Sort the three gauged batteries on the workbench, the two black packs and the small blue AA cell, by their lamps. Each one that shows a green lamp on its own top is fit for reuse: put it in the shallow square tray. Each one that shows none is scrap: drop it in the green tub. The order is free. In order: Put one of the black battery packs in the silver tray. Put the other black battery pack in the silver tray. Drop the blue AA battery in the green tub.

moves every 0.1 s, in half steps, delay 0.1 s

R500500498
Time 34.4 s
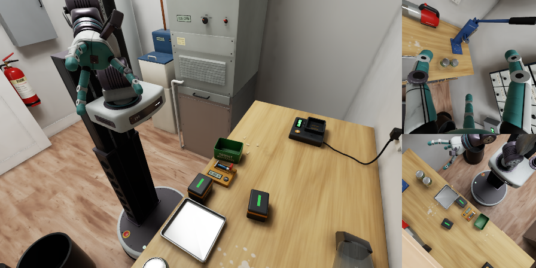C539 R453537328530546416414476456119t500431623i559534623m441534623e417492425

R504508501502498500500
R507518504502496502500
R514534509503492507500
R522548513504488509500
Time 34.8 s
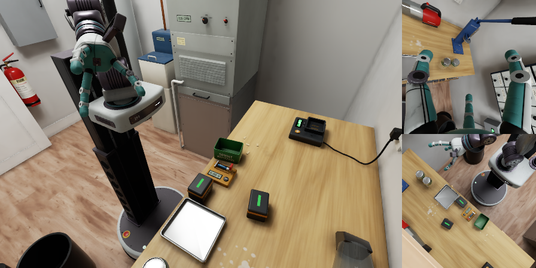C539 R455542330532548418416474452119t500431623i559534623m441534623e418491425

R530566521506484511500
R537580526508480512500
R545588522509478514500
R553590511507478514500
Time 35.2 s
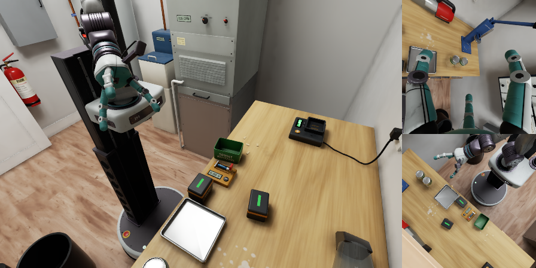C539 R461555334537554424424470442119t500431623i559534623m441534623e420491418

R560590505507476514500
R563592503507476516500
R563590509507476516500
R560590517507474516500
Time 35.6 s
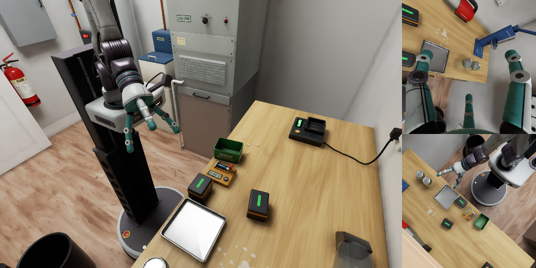C539 R473574335542562434438466429119t500431623i559534623m441534623e430493402

R558590524505474515500
R553592530505474515500
R549592537505474513500
R544590542505474513500
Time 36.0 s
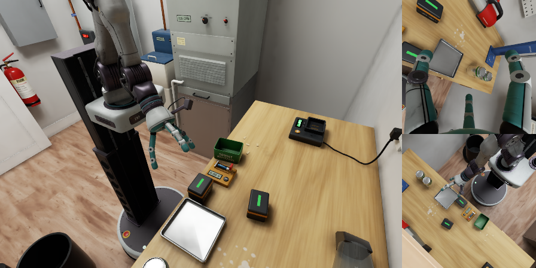C539 R484593340546568444456463418119t500431623i559534623m441534623e444500389

R538588545505476513500
R531584545503476513500
R523582546504478511500
R517580546502480509500
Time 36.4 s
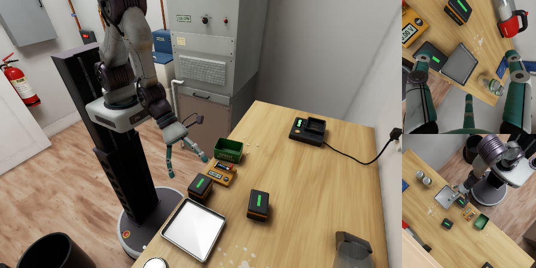C539 R490610349548574453473462412119t500431623i559534623m441534623e458511381

R516574538503484507500
R519566528501486504500
R521552517502490502500
R519538508
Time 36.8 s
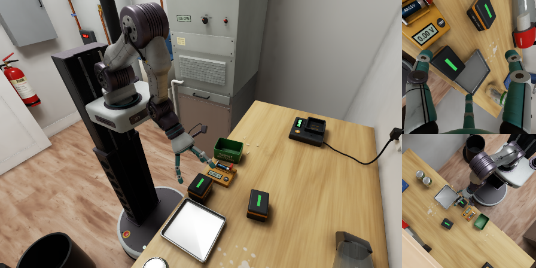C539 R494624355549576458483461409119t500431623i559534623m441534623e468523377

R512522501
R504510501500498500500
hold
hold
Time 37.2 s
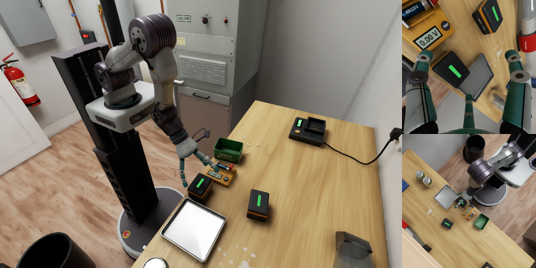C539 R496627356550577459485462409119t500431623i559534623m441534623e470526377

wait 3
R496498497
hold
hold
R496500497
R495508493500502500500
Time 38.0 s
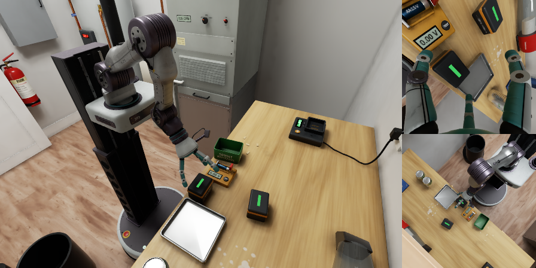C539 R496627355550577459485462409119t500431623i559534623m441534623e470526377

R496516489
R499526487
R503534486
R505536487500500500500
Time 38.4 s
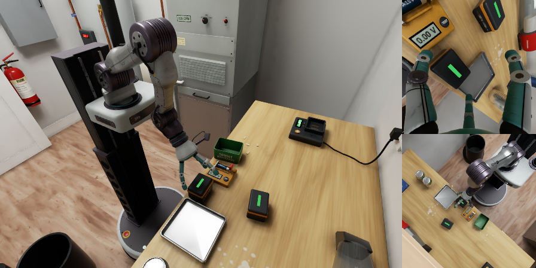C539 R496631353549577458484461409119t500431623i559534623m441534623e471531374

R506532489
R506528491
R503524495
R501514496
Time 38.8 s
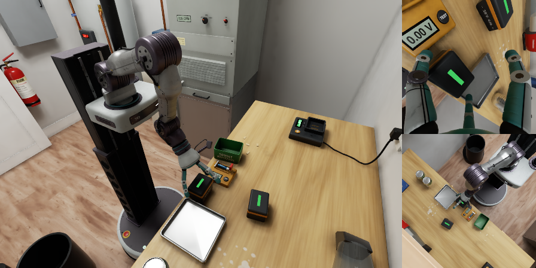C539 R497637351549577458484461409119t500431623i559534623m441534623e473537372

hold
hold
hold
Rt500503500m505497501
Rt500507501m518490505
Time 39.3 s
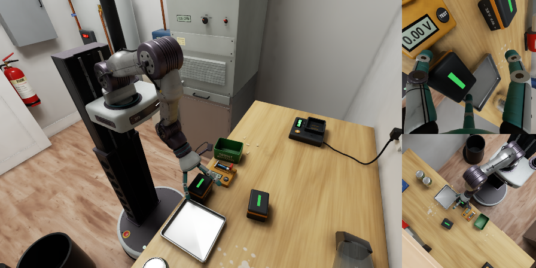C539 R498638351549577458484461409119t500432623i559534623m442534623e473538372

Rm520488505
Rt500508501m520488503
Rt500508501m520489501
Rt500508501m520488499
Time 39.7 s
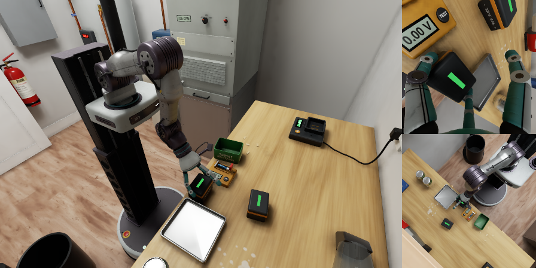C539 R498639351549577458484461409103t500440624i559534623m460523628e473538372

Rt500509500m520489498
Rt500511501m520489498
Rt500515502m520489498
Rt500521502
Rt500526502
Rt500530502
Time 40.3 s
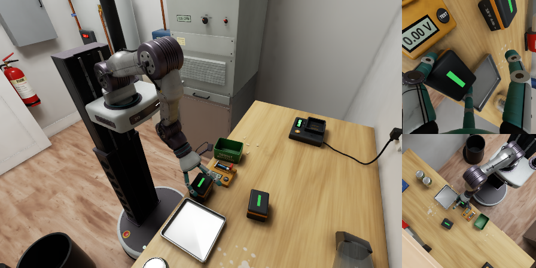C539 R498639351549577458484461409101t500440624i559534623m462522628e474538372

hold
hold
hold
R496498499
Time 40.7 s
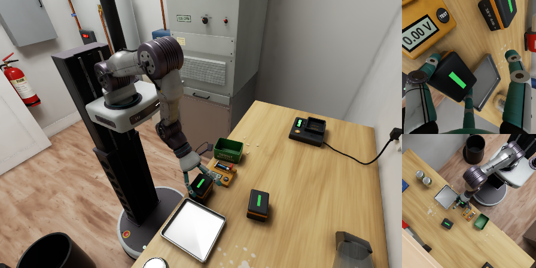C539 R498639351549577458484461409101t500444625i559534623m459524628e473538372

R496498499
hold
hold
hold
R498486500
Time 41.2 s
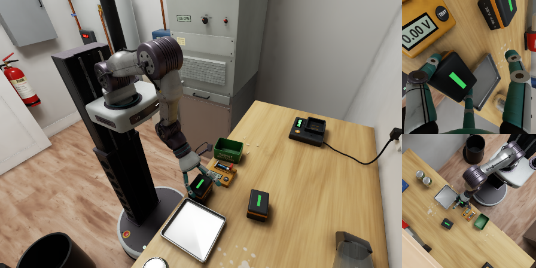C539 R497638351549577458484461409101t500445625i559534623m458524628e473538372

R498472500
R498454500
R496438497500502500500
R497430483500504500500
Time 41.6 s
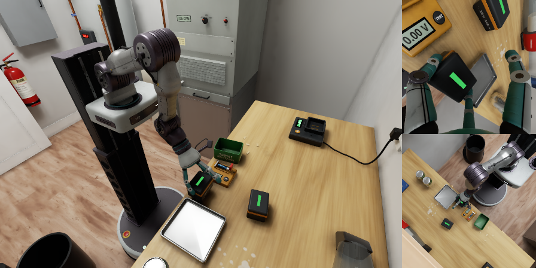C539 R497631350549577458483461409101t500445626i559534623m458525628e470530374

R497434465500506500500
R499448438498508502500
R499464416497512504500
R500480402497512504500
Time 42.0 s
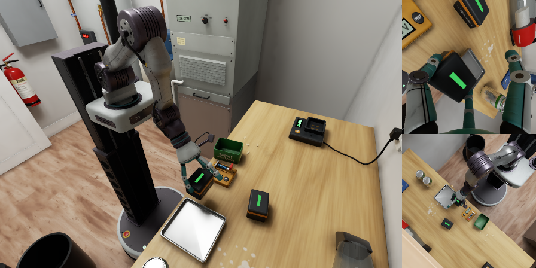C539 R498621340545577454479460411101t500445626i559534623m457525628e463521374

R499492398497512504500
R496504401498512502500
R495512409498510502500
R495524425498508502500
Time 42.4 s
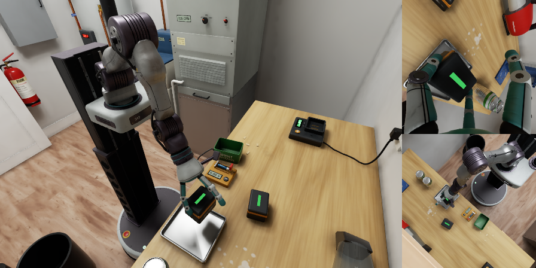C539 R498622320540577450472458414101t500446626i559534623m457525628e460526368

R495532444498506502500
R495532466
R495526483
R495514493
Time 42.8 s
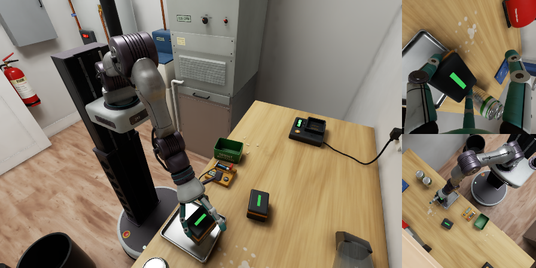C539 R498628311538577448470457415101t500446626i559534623m457525628e461534363

hold
hold
hold
hold
hold
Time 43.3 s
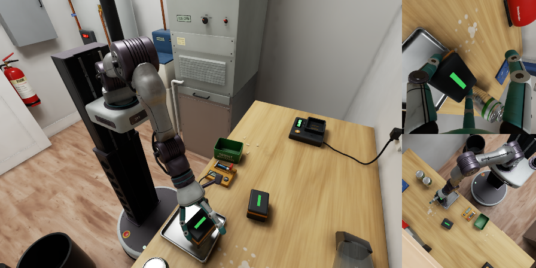C539 R498629311538576448470457415101t500446626i559534623m457525628e461535362

R497496504
hold
R497496504
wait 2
R497504504
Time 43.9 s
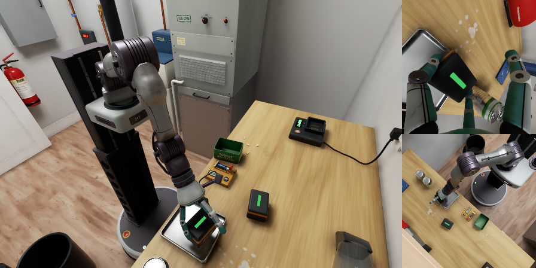C539 R498629311538576448470457415101t500446626i559534623m457525628e461535362

R499512506500498502500
R499518506
R497520504
R498518502
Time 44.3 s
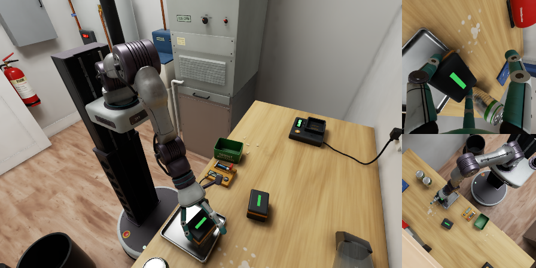C539 R498633312538577448471457415101t500446626i559534623m457525628e462538361

R498516502
R500514500
R500514500
hold
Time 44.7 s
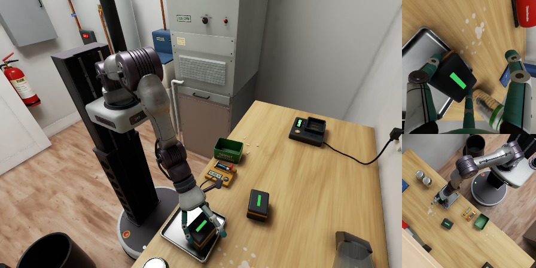C539 R499637312538577448471457415101t500446626i559534623m457525628e463541360

hold
hold
R496502499500500500500t500517501m519489500
R496500499t500506501m507496501
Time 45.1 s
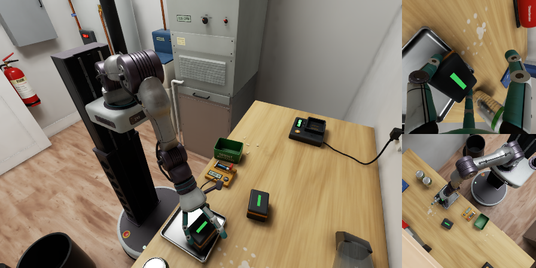C539 R499637312538577448471457414101t500446626i559534623m456525628e463542360

R495488503t500499500m500500501
R494472507t500496500m499500501
R501452516498498498500t500495500
R514444530497494495500t500488498m494504498
